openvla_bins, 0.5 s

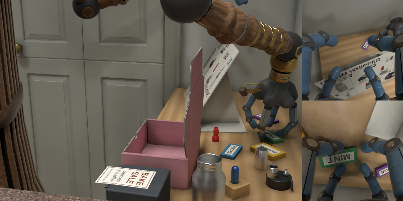R 362 87 1282, -6 85 53, 51 -43 74, 55, tips 0 -39 178, 37 0 177, 0 36 177, -38 2 178. L 295 -333 1466, 64 77 -8, 14 -22 -96, 90, tips 0 55 179, 55 0 178, 0 -54 178, -54 0 178. Base. Camera 494, 0 -95 -30

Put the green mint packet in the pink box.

125 109 112 128 128 128 46 128 131 128 125 128 128 128 125 128 131 128 128 128 128 128 128 128 128 117 128 128 128 128 128 128 128 128 128 128 128 128 128 128 128
